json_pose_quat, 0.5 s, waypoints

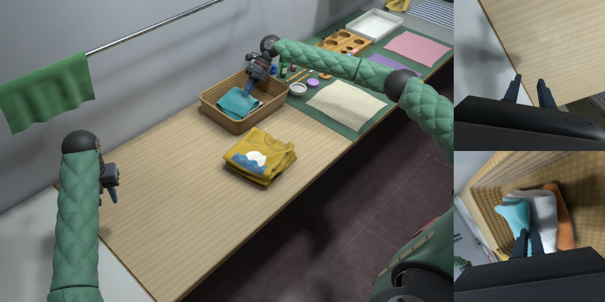R 961 -339 77, 0 63 -78, 0 -78 -63, 9. L 838 375 153, -5 -7 -100, -57 -82 9, 33. Base. Camera 144 620 1027, 48 -51 -71, -71 -70 2
{"right": {"position": [0.961, -0.339, 0.077], "rotation": [0.333, -0.943, 0.001, 0.002], "gripper": 0.009}, "left": {"position": [0.838, 0.375, 0.153], "rotation": [0.041, 0.953, -0.300, -0.014], "gripper": 0.033}, "base": [0.000, 0.000, 0.000]}

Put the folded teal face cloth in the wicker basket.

{"right": {"position": [0.960, -0.342, 0.074], "rotation": [0.315, -0.949, 0.001, 0.001], "gripper": 0.019}}
